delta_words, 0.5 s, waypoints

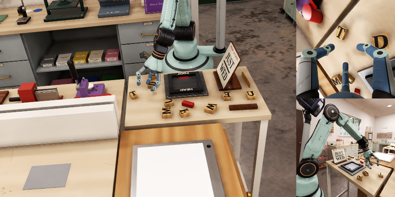R -90 832 1374, -43 89 -14, 85 46 28, 64, tips 0 -40 147, 35 20 147, -35 20 147. Base. Camera 904, -6 55 83, 100 10 0

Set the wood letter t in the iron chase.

R left 37 up 5 away 5 tipnear 7 ccw 3 tipleft 4 open 1t500500500i500500500m500500500 B500500500
